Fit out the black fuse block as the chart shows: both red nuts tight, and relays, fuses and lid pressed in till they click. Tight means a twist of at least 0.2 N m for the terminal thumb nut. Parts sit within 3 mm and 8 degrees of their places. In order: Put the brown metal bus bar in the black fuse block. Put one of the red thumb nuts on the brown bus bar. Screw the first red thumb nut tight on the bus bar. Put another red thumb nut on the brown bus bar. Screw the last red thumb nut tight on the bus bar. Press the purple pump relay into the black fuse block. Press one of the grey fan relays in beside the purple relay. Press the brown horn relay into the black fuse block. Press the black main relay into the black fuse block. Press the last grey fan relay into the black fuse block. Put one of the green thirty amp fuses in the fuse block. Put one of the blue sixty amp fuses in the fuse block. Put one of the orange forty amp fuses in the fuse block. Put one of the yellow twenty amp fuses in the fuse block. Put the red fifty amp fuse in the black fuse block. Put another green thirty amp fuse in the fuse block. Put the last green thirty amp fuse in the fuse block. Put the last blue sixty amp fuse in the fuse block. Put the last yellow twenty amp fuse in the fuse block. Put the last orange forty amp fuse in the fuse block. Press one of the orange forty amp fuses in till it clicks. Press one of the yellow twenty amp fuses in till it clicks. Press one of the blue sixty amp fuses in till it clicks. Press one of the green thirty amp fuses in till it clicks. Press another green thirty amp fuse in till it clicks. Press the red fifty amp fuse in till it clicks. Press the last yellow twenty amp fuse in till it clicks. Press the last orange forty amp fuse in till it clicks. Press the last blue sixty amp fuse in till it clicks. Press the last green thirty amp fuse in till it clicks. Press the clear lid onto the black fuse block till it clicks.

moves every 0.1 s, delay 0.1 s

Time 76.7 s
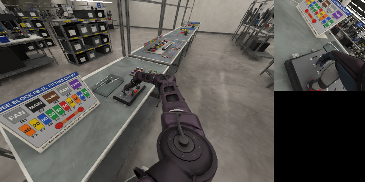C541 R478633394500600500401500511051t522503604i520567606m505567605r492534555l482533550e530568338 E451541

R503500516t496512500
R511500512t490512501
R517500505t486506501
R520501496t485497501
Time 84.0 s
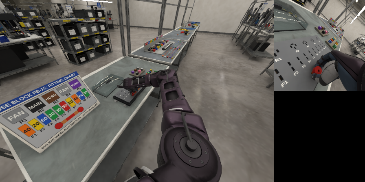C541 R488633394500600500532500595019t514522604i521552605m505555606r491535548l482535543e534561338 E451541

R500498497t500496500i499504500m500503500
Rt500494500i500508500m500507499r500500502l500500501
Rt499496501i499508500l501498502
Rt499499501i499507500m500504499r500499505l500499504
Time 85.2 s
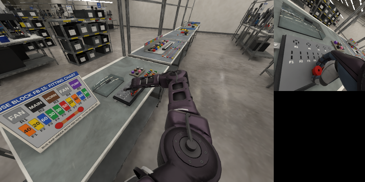C541 R488634394501600500464501593031t513517605i520561606m505561605r491534555l482533548e545560336 E451541

R499498500500486501500r500500501l501500501
Rl500500501
R500499499500500500500l500500501
hold
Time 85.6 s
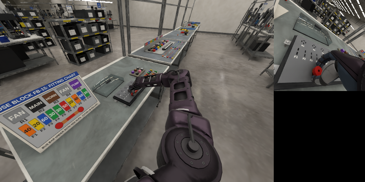C541 R488634394500600500452500588031t513517605i520561606m505561605r492534556l482533550e546559335 E451541

R501499498t499498500i500503500m500503500
R502499499
R502499499i500502500
hold
Rt500499500
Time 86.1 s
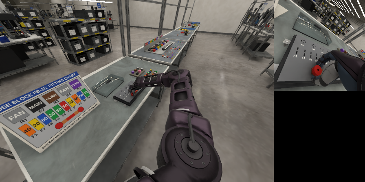C541 R489633394500600500452500588036t512515605i520564606m505564605r492534556l482533550e547559335 E451541

hold
hold
hold
R501499499
R502499498
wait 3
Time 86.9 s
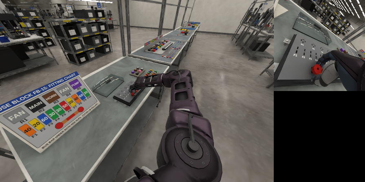C541 R489633394500600500452500588036t512515605i520564606m505564605r492534556l482533550e547559335 E451541

Rt500506500i500494500m500495500
hold
Ri500494500m500495500
Rt500505500i500499500m500495500
Rt500504500m500495500
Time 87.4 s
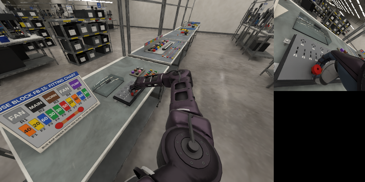C541 R489633394500600500452500588026t513521605i520559606m505559605r492534556l482533550e547559335 E451541

Rt500505500m500495500
Rt500505500m500499500
Rt501510497i499492498m500495498r500500499
Rt502521492i498486496m499489495r500500498l500500498
Rt503529486i498482494m499484492r500500497
R500499498500508500500t502521492i498487496m500488495l501500498
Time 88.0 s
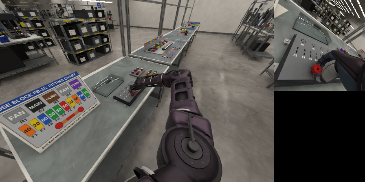C541 R489633394500600500452500588019t513525604i520558605m505555605r492534554l482533549e547559335 E451541

R500499498500524500500t502519493m500490496r500500498l501501498
R500499499501535500500i498488497r500500498
R500499499501539500500t505522491i498487496m499488495r500500498l500500498
R500498499501531500500t507523490i498487496m500488495r500500498l500500498
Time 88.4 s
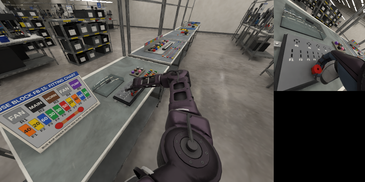C541 R489634394500600500487500599017t509526604i521557605m505555605r492534552l482534546e543560336 E451541

R500498499500515499500t510526489i497486496m500488495r500500498
R501498499500504499500t512527488i497485495m500487494r500500498l500500498
Rt513527488r500501498
Rl500501498
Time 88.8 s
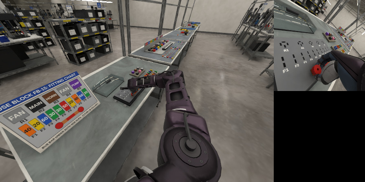C541 R489634394500600500507500600016t506527603i521556605m506554605r492534549l482534544e540561337 E451541

R500498499500507500500
R500498499500519500500t514527487r500501499e484498504
R500498499500521500500
R498498499500512500500t515527487m499489495r500501499
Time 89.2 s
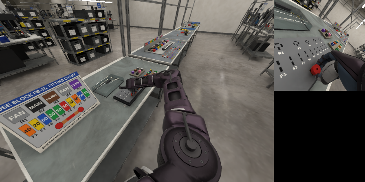C541 R490634394501600500527500596013t508527603i520556605m505550603r492535548l482535543e536561338 E451541

Ri497485495m499493497
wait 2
Rt508514496i499492498m500497499
Rt500499500i501500500m501500500
Rt500498500i500502500m500503500
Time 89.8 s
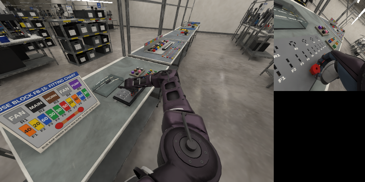C541 R490634394501600500530500595014t507526603i521556605m504549603r492535547l482535543e535561338 E451541

Rt501496500i500504500m500505500
Rt503489500i500511500m500512501r500500501l500500501
Rt505485500i500510500m501517501r500498503l501498502
Rt506486501i499506500m501513502r500499505l500498504
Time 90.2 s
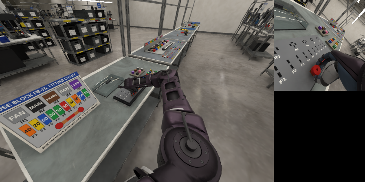C541 R489634394501600500530500595034t509517604i521565605m505560604r492535548l482534544e535561338 E451541

Rt503494501m501506501l500499503
Rt502500501m500505502r500500502l500500502
Rr500500502l500501503
Rm500506501
R501500499t500501500m500506501r500500502
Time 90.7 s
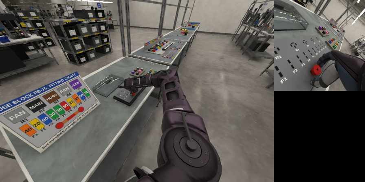C541 R489633394501600500530500595041t513511605i520567605m505564605r492534553l482533548e535561339 E451541

R501492499m500507501r500500502l500500501
R501478500
R500468500m500503501l501499501
R499466498m500498500
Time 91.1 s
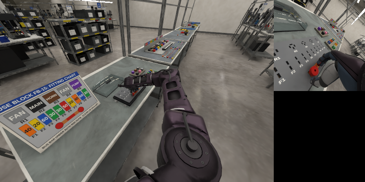C541 R490628394501600500530500595044t513512605i520567605m505570606r492534555l482534549e537558338 E451541

R499474497m500497500
R499488498m500497499
hold
hold
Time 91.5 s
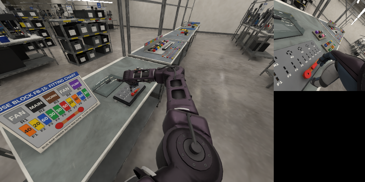C541 R489619394501600500530500595042t513512605i520567605m505567605r492534555l482533550e539556338 E451541

R500499499
B500501501
B498503506
B496506512
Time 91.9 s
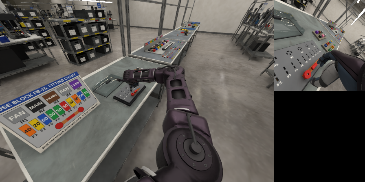C541 R489619394501600500530500595042t513512605i520567605m505567605r492534555l482533550e538556337 E451541

B493510518
B491513524
B489516530
B486519536
